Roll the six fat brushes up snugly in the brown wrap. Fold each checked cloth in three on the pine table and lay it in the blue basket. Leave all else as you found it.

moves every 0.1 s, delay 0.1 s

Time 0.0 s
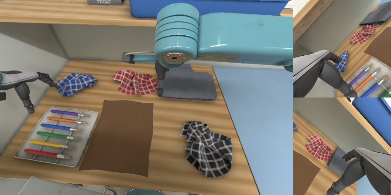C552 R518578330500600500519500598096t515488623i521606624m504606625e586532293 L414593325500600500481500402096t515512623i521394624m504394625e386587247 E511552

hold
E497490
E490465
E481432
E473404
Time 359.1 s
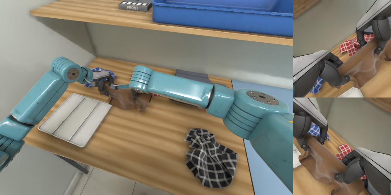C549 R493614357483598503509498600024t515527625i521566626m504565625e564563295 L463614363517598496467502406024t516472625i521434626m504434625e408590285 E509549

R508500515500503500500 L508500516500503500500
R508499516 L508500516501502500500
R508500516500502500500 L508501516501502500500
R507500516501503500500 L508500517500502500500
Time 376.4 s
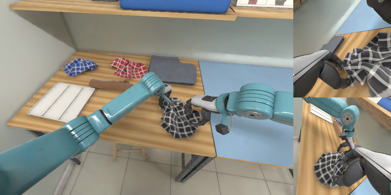C549 R551611322500600500447500585041t515519624i521575625m504575625e627552264 L527633359501600501449501414040t515481624i521426625m505426625e456593294 E509549

L503506500
hold
hold
hold
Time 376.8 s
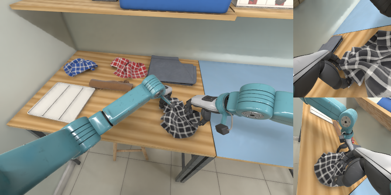C549 R551611322500600500447500585041t515519624i521575625m504575625e627552264 L528634359501600501449502414040t515481624i521426625m505426625e457594294 E509549

L500500500
hold
L500501500
L500502500
L500503500
L500504500
L500504500
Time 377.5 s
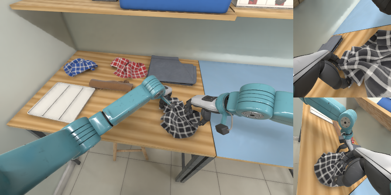C549 R551611322500600500447500585041t515519624i521575625m504575625e627552264 L528635359501600501449502414040t515481624i521426625m505426625e457594294 E509549

L500504500i500499500
L499505500
hold
Lt500499501
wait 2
L499505500
Lt501492499i500505500m500502500
L499504500t502485497i500510498m500504499
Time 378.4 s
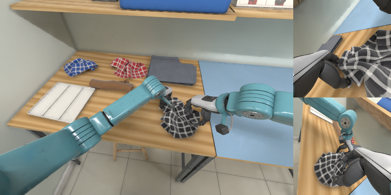C549 R551611322500600500447500585041t515519624i521575625m504575625e627552264 L528635359501600501449501414039t514481625i521426625m505427625e457594294 E509549

Lt502480496i500512498m500506499
Lt502484496i500510498m500506499
Lt501492498
L499503500t500500501i500501500m500503500
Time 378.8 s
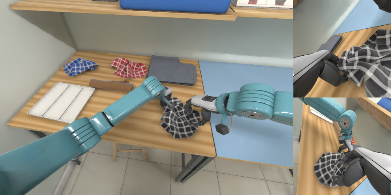C549 R551611322500600500447500585041t515519624i521575625m504575625e627552264 L528636359501600501449502414010t517461620i521439623m505433624e457594294 E509549

Lt499505502i500498501
L499504500t499506502m500501501
Lt499506502i500497502
Lt499506502
Lt499506502
L499505500t499506502i500496501
Lt499507502i500495501m499499501
